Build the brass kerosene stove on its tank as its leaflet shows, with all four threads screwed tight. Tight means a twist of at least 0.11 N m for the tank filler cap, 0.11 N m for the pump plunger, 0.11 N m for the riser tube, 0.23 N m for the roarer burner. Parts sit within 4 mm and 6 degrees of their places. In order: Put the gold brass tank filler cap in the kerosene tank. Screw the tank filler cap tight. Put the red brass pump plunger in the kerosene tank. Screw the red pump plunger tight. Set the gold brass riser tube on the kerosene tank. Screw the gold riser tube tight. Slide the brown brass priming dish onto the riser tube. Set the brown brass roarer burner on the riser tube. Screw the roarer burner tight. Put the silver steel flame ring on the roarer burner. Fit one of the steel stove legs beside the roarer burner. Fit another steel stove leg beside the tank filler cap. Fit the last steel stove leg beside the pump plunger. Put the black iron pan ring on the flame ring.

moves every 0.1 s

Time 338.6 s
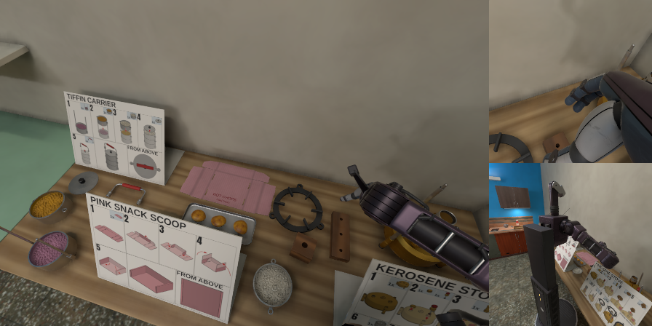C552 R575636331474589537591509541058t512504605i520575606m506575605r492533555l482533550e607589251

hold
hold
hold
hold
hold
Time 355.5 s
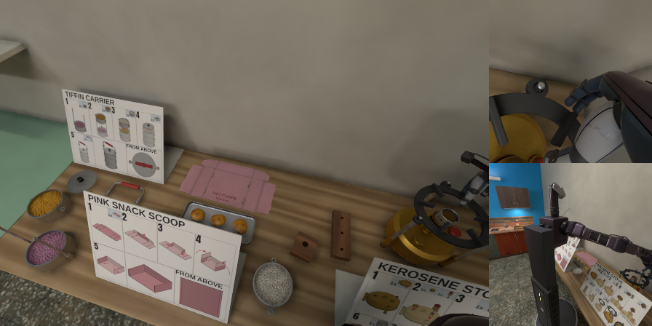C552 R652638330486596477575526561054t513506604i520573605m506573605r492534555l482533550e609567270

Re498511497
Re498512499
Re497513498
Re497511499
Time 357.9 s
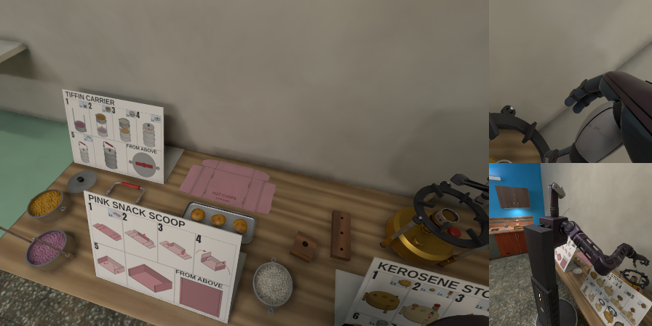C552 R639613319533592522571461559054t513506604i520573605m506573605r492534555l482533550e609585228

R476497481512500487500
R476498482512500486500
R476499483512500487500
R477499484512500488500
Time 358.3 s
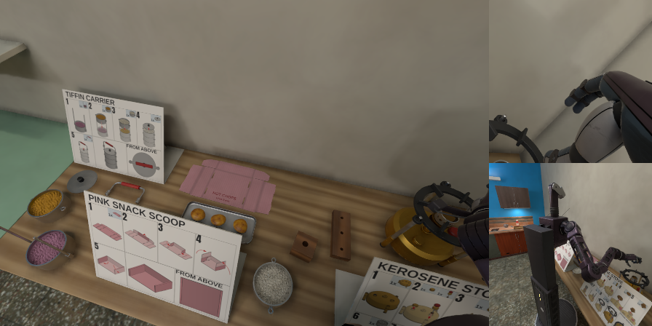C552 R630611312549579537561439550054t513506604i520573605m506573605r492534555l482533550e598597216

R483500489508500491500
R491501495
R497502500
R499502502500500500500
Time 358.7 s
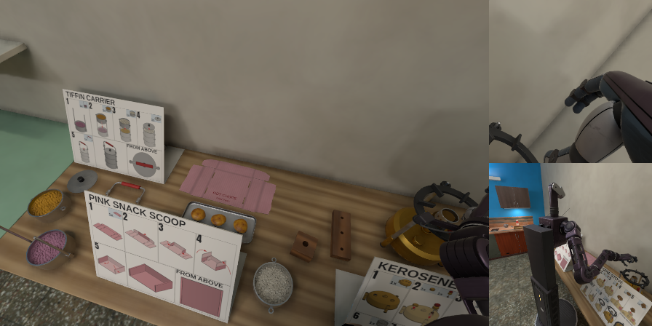C552 R626610309555572543556430545054t513506604i520573605m506573605r492534555l482533550e592602212

hold
hold
hold
R499500500
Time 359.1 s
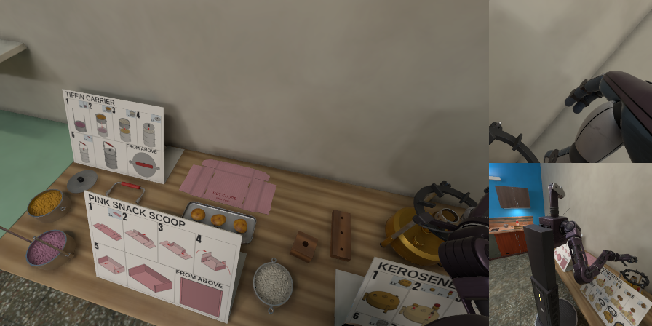C552 R626611309555572543556430545054t513506604i520573605m506573605r492534555l482533550e592602212

hold
hold
hold
hold
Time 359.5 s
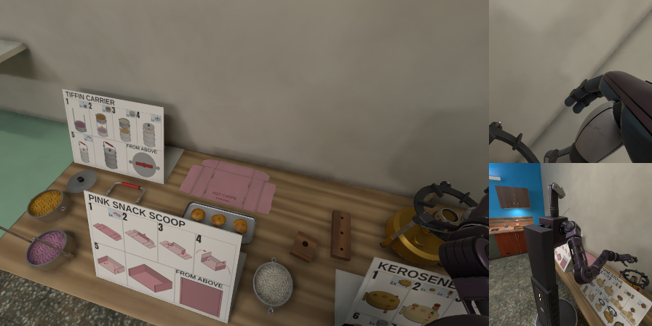C552 R626611309555572543556430545054t513506604i520573605m506573605r492534555l482533550e592602212

done
